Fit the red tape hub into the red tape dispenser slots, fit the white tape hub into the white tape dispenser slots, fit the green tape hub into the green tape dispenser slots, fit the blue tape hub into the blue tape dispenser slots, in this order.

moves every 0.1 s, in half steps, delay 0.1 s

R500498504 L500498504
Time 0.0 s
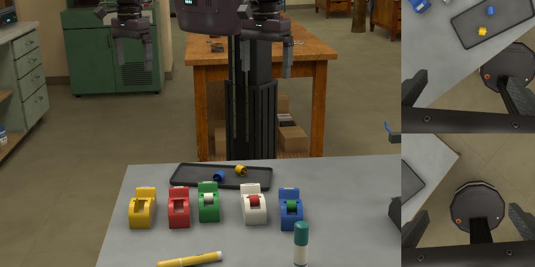C521 R452576574500600500429500570110e437469643 L535574534500600500429500570110e600486567

R500502504 L500502504
R500514502e502518496 L500514504e498516496
R500530502e502534496 L502528504e498532498
R500540504e500544496 L502540502e498542496
R500548504e500546494 L500548502e498546492
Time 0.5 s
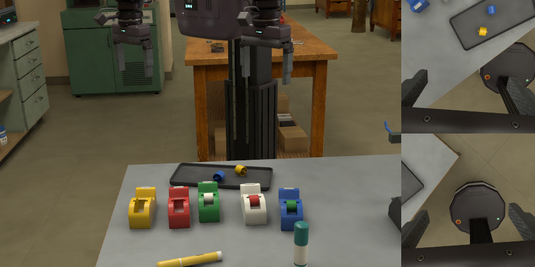C521 R452581574500600500429500570110e437473642 L536579534500600500429500570110e600490567

R500548504e500546492 L500548504e498544494
R500540504e502542496 L500538504e498540498
R500536502e502542498 L500536504e498540498
R500540504e502544496 L500538504e498542496
R500538504e502544496 L500538502e498542496
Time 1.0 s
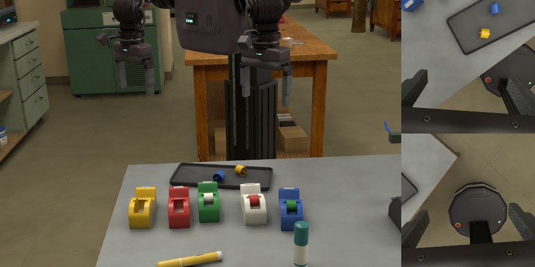C521 R452594574500600500429500570110e437485642 L535592534500600500429500570110e600501566

R500540502e502544496 L500538502e498542496
R500538502e502542496 L502538504e498542498
R500538504e502542498 L502538504e498540498
R500530504e502538500 L500530504e498538500
R500516504e502528502 L500516504e498528500
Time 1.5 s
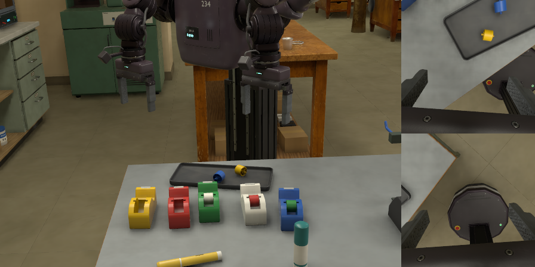C521 R452605574500600500429500570110e437496642 L536603534500600500429500570110e600513566

R500504502
hold
hold
hold
L500500502
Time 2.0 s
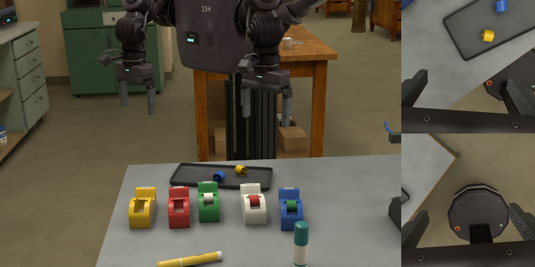C521 R452606574500600500429500570110e437500643 L536604534500600500429500570110e600516567

L498500496500504500460e492494496
L496500484500512500460e480480494
L491502470500518500460e472476487
L489506454498524500500e466484475
L485508440498528500460e461492467
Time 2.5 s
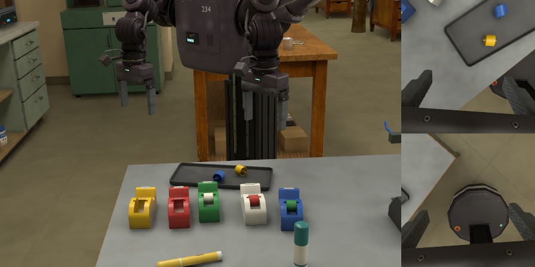C521 R452606574500600500429500570110e437500643 L534605529500600500437500577090e596513566

L483510426500528500460e449494459
L480514414500528500463
R500498504 L478518406498528502500
L476522404498528502500
L478526408498528500500
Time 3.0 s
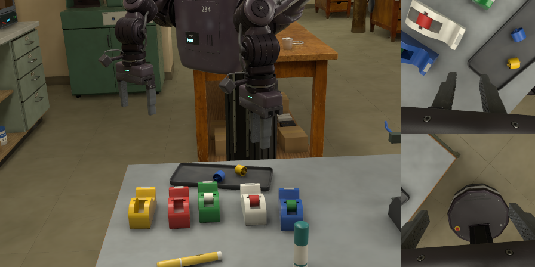C521 R452606574500600500429500570110e437500643 L528609505500600501460499592032e581511555

L480530416498528500500
L483532426498528500500
L485534442498528502500
L489534458498528502500
L496532474498524500500
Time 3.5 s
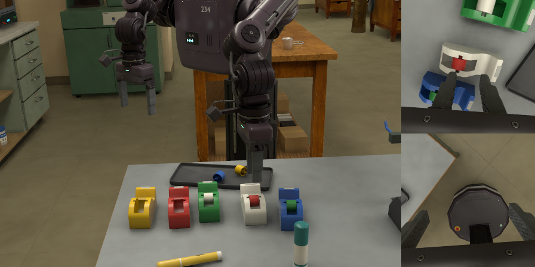C521 R452606574500600500429500570110e437499643 L523619484500600501487499599032e562514545

L498526488498516500500
L498520498498510500500
L500510500
L502504502
hold
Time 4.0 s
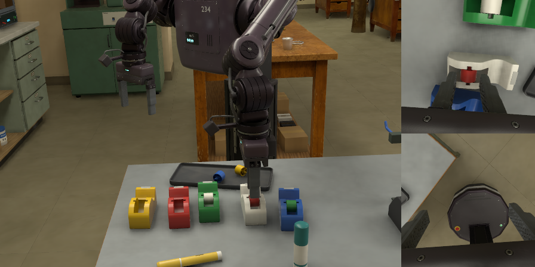C521 R452606574500600500429500570110e437499643 L523625481500600500498500600032e556518542

hold
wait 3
L500496506
hold
hold
L500496504
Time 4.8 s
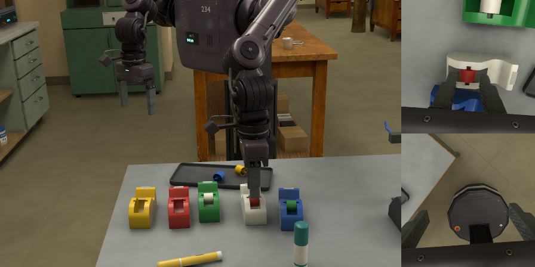C521 R452606574500600500429500570110e437499643 L523625482500600500498500600032e557518542

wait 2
L500502504
L500508502
L502514502
L502518502500500502500
L500518504
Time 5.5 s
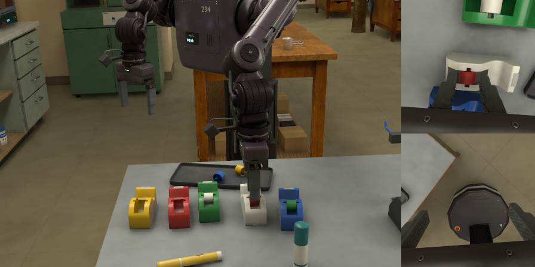C521 R452606574500600500429500570110e437499643 L523627482500600500498500600032e557519542

L498516504
L498514504
L500512502
hold
L500500504
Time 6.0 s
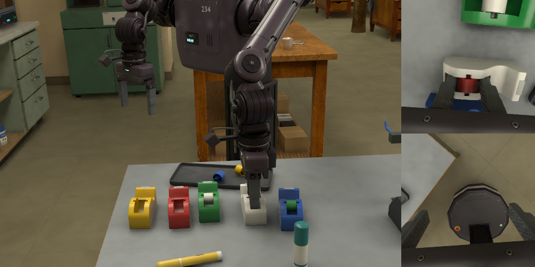C521 R452606574500600500429500570110e437499643 L522632482500600500498500600032e556522540

hold
hold
L500496502500500500482
hold
hold
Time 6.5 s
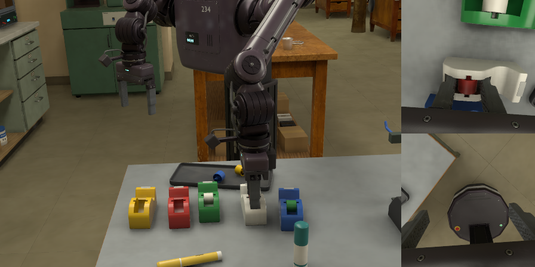C521 R452606574500600500429500570110e437499643 L522632482500600500498500600032e556522540

hold
hold
hold
hold
L500490504
L500480504
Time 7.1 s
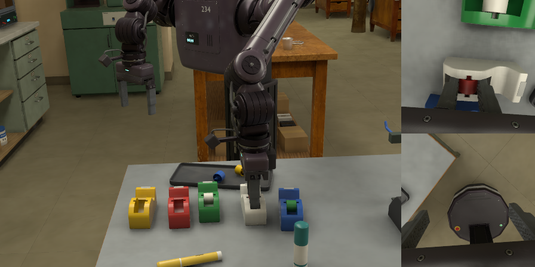C521 R452606574500600500429500570110e437499643 L522632482500600500498500600024e556522540

L500470504
L500464504
L488460502494500498500
L474462500488500498500
L450466499482500498500
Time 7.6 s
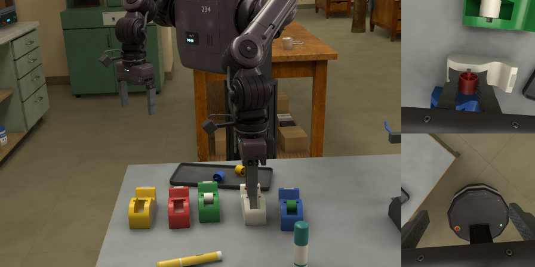C521 R452606574500600500429500570110e437499643 L521624482500600497498503600024e557518542

L430474499478498500500
L416482500476498500500e466502495
L408488500476500498500e458514489
L410494500476500498500e452520487
L418500499476498500500e452522489
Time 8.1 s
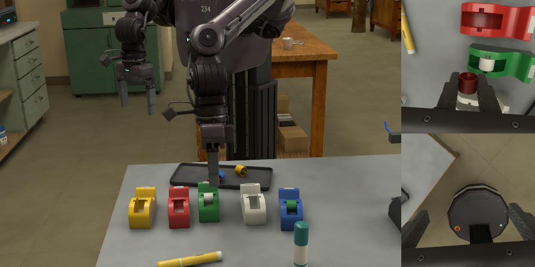C521 R452606574500600500429500570110e437499643 L499619481501597476498524597024e551516543

L432504499476498500500e458524491
L446504499478500500500e460518495
L462508501482500500500e464514497
L474512502488500500500
L486512502492500500500
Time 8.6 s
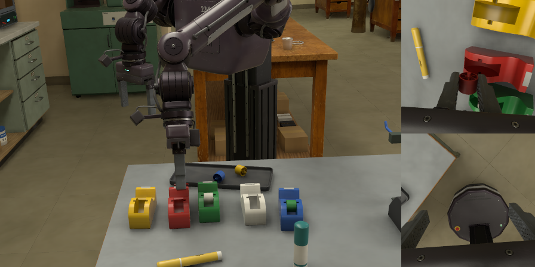C521 R452606574500600500429500570110e437499643 L484621480502591458496542591024e541520541

L498506500
L502502502
hold
hold
hold
L500502504
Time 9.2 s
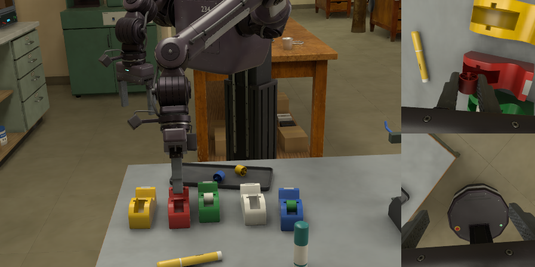C521 R452606574500600500429500570110e437499643 L483623480501590456496544590024e539521541

L500508506
L500512504
L500514504
L498514502
L496514502
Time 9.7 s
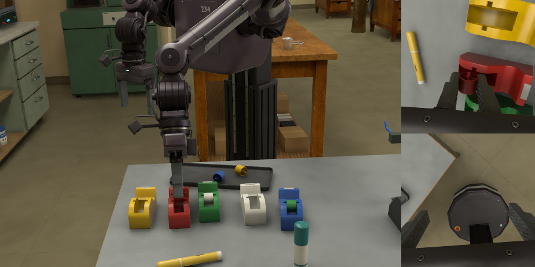C521 R452606574500600500429500570110e437499643 L482626480502590456496544590024e538523540

L498514504
L500518504
L502520504
L500518502
L500510502
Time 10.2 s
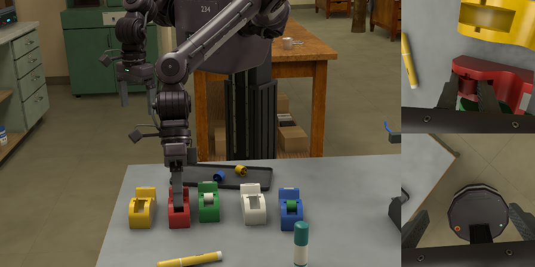C521 R452606574500600500429500570110e437499643 L482632480501590456496544590024e536525539

hold
hold
L502500504502500500510
L502500504502500500508
hold
hold
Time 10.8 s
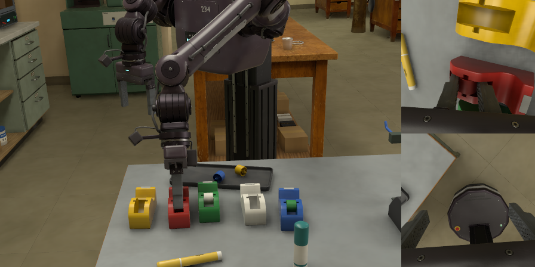C521 R452606574500600500429500570110e437499643 L482632480501590456496544590024e536526539

L500496502
L500486506
L500478512
L500470518
L500464520
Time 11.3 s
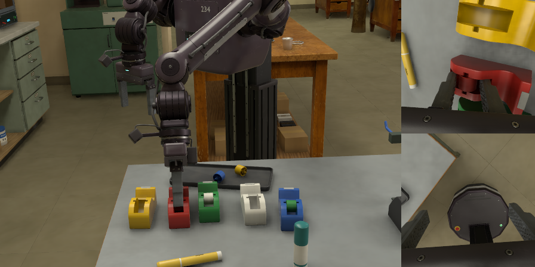C521 R452606574500600500429500570110e437499643 L482630481501590457496543590032e537525540

L510464520510502500500e520490502
L524468520522502500500e532498497
L544476513532500501500e536500497
L556486509536500501500
L556496507538502501500
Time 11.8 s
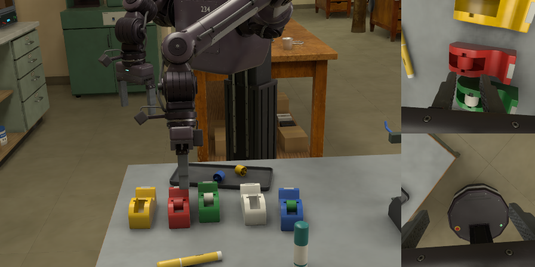C521 R452606574500600500429500570110e437499643 L487622485501595470497530595032e545521540

L546502505536502501500
L532510505528502499500
L518514506518502500500
L508510504510500500500
L504506502
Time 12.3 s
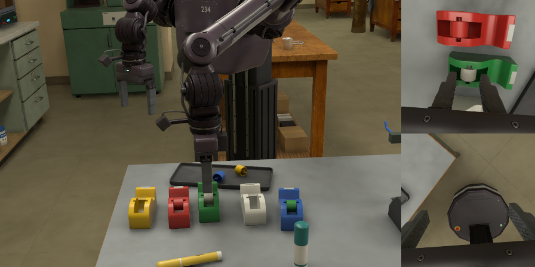C521 R452606574500600500429500570110e437499643 L498624486500600499499501600032e547524539

hold
hold
L500498504
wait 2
L500502504
L498508504
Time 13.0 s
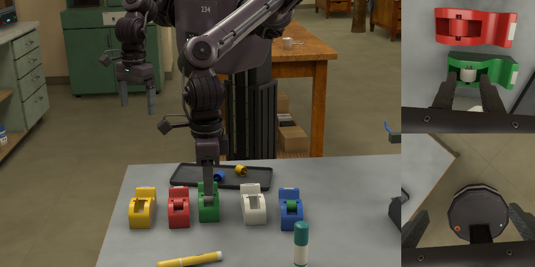C521 R452606574500600500429500570110e437499643 L499625486500600500499500600032e546525539

L498516504
L500518504
L500518504
L500516504
L500514502498500500500
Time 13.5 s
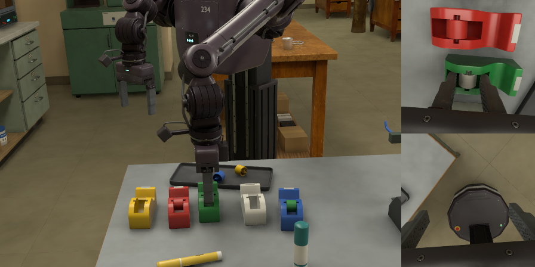C521 R452606574500600500429500570110e437499643 L498630486500600500499500600032e546527538

L498510502
hold
L500500502
hold
hold
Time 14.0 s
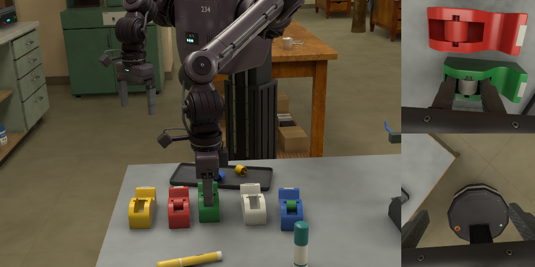C521 R452606574500600500429500570110e437499643 L498633486500600500499500600032e545529537

L500496504500500500482
hold
hold
hold
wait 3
L500488504
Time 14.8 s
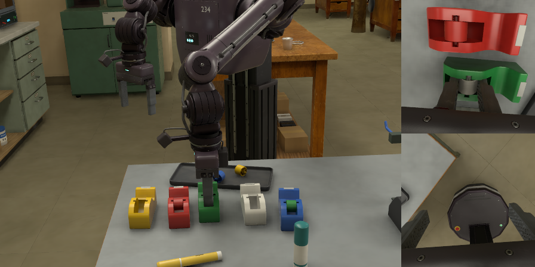C521 R452606574500600500429500570110e437499643 L498632486500600500499500600024e545529537

L500478504
L500468504
L502462502498500500500
L512460500492500500500
L524460498484500500500
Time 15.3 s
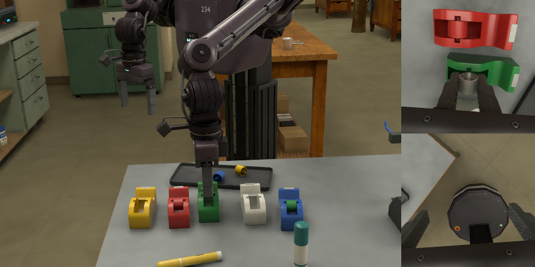C521 R452606574500600500429500570110e437499643 L498625486500600498499502600024e546525538

L546466493476500498500
L564474489472500499500
L570486491472500499500
L568496491472498499500
L558502491472498499500
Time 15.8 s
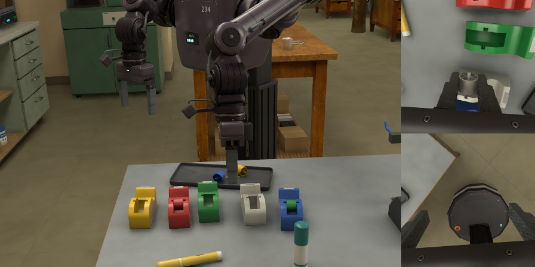C521 R452606574500600500429500570110e437499643 L513619483500597475499525597024e565521542

L544506491472500499500
L530512495478500498500
L518514500486500500500
L508510502492500500500
L502504502
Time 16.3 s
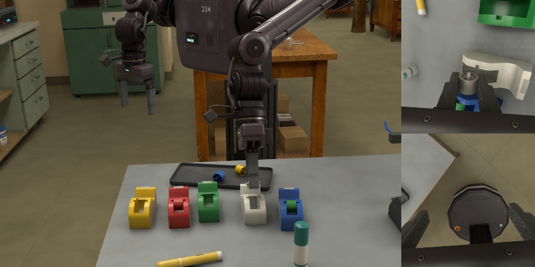C521 R452606574500600500429500570110e437500643 L523622481501590456498544590024e579525546

L500502502
hold
hold
hold
L502502504
L502508504
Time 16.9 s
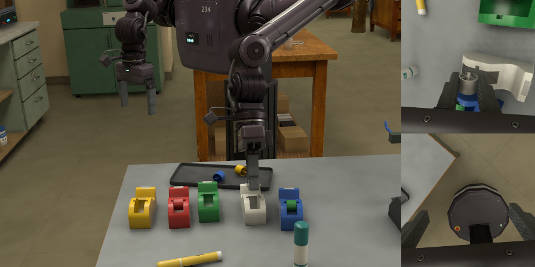C521 R452606574500600500429500570110e437500643 L523623480501590456498544590024e579526545

L500512504
L500514504
L498512502
L496512502
L500514504
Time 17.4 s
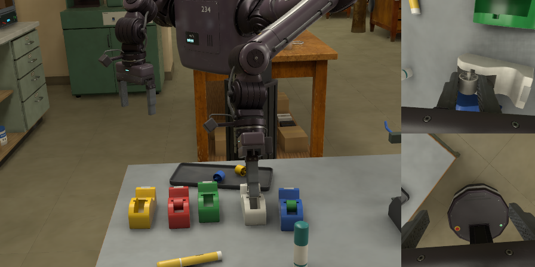C521 R452606574500600500429500570110e437500643 L522627481501590456498544590024e578527545

L502518502
L502520502
L500516504
L500508504
hold
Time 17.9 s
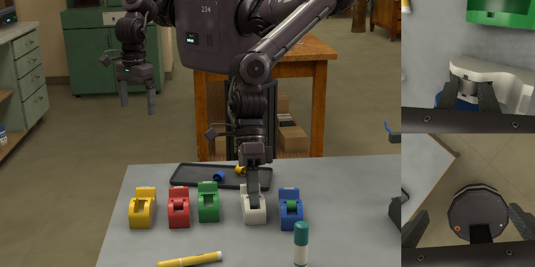C521 R452606574500600500429500570110e437500643 L522632481501590456498544590024e576528543

hold
hold
L502500504502500500510
L502500504502500500508
hold
hold
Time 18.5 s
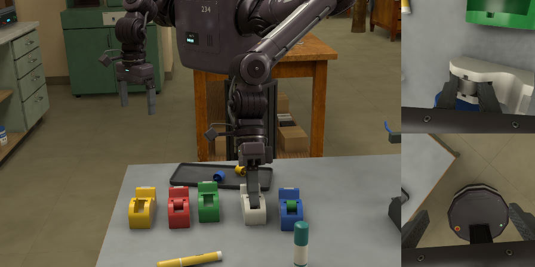C521 R452606574500600500429500570110e437500643 L522632481500590456498544590032e576528543

L500498502
hold
L500492506
L500482510
L500474514
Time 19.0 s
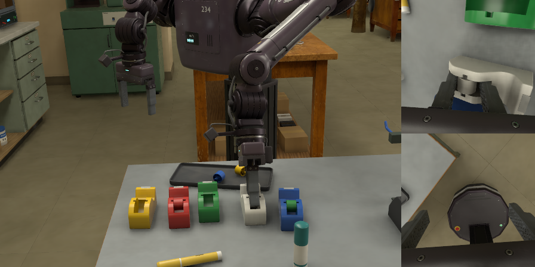C521 R452606574500600500429500570110e437500643 L522632481500590456498544590032e576528543

L500466518
L504464516504502500500
L514464510512504500500
L530468499520504498500
L544476485526506498500
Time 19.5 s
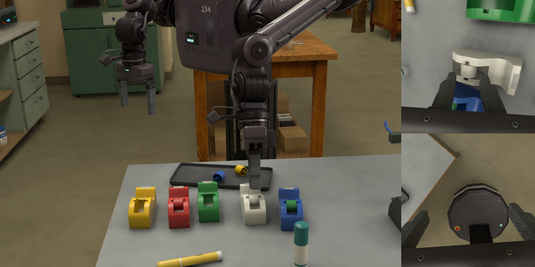C521 R452606574500600500429500570110e437500643 L525623484500593462500538593032e581527546

L552486475528506499500
L553494471528506499500
L550502475528508497500
L540506481528508497500
L528508487524506500500
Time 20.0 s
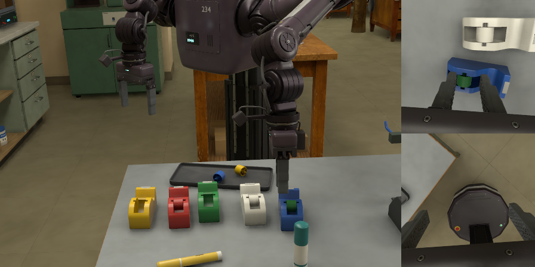C521 R452606574500600500429500570110e437500643 L537622477500599486506514599032e577525545

L516512494516504500500
L508512500508502500500
L504508504504500500500
hold
L500498502
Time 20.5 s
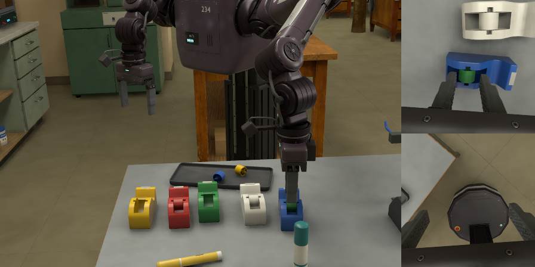C521 R452606574500600500429500570110e437499643 L541625475500600500510500600032e568526541

hold
hold
hold
L502504504
L502510504
L502514502
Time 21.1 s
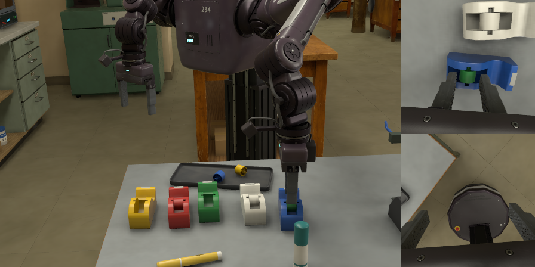C521 R452606574500600500429500570110e437499643 L541626475500600500510500600032e568527541

L502516502
L500518504
L498516504498500500500
L500512504
L500510504
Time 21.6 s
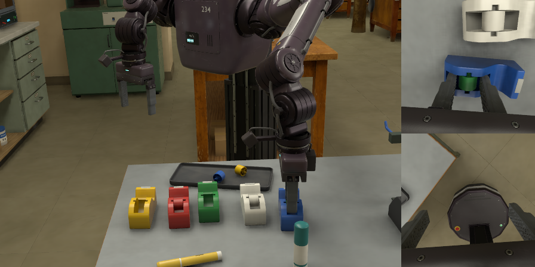C521 R452606574500600500429500570110e437499643 L541630474500600500510500600032e568529540

L500506504
hold
hold
hold
L500498504500500500482
hold
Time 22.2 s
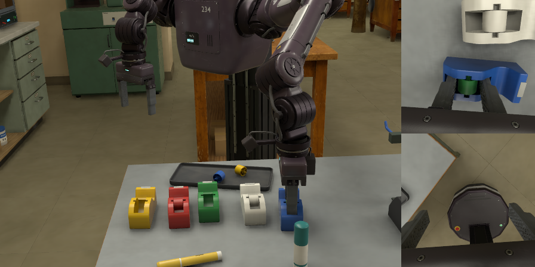C521 R452606574500600500429500570110e437499643 L541633474500600500510500600032e568530540

L500496502
hold
hold
hold
hold
